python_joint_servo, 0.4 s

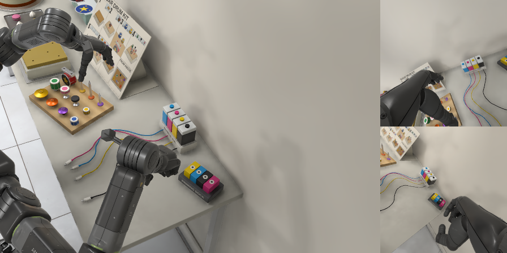R joints 52 105 5 103 113 -93 11, 358 -452 302, -4 5 -100, 99 10 -3, 11, tips 17 28 106, 18 65 107, 6 43 74, -10 40 66, -22 39 60. L joints 130 -2 -59 71 68 -115 66, 500 -69 362, 0 0 -100, -100 0 0, 96, tips 15 12 123, 21 -106 124, 4 -106 125, -13 -107 122, -28 -104 102. Torso joints 140. Base. Camera -129 -888 1160, 57 40 -71, 64 -77 8
right.servo_j([0.911, 1.836, 0.085, 1.797, 1.964, -1.632, 0.195])
right.gripper.move(0.011)
right.move_thumb(0.017, 0.028, 0.106)
right.move_index(0.018, 0.065, 0.107)
right.move_middle(0.006, 0.043, 0.074)
right.move_ring(-0.010, 0.040, 0.066)
right.move_little(-0.022, 0.039, 0.060)
left.servo_j([2.274, -0.039, -1.033, 1.238, 1.195, -2.009, 1.145])
left.gripper.move(0.096)
left.move_thumb(0.015, 0.012, 0.123)
left.move_index(0.021, -0.106, 0.124)
left.move_middle(0.004, -0.106, 0.125)
left.move_ring(-0.013, -0.107, 0.122)
left.move_little(-0.028, -0.104, 0.102)
torso.move(0.140)
base.move(0.000, 0.000, 0.000)

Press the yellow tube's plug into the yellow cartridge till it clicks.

right.servo_j([0.994, 1.592, -0.151, 1.838, 1.965, -1.579, 0.062])
right.move_thumb(0.017, 0.029, 0.106)
right.move_index(0.018, 0.066, 0.107)
right.move_ring(-0.010, 0.040, 0.065)
right.move_little(-0.021, 0.039, 0.059)
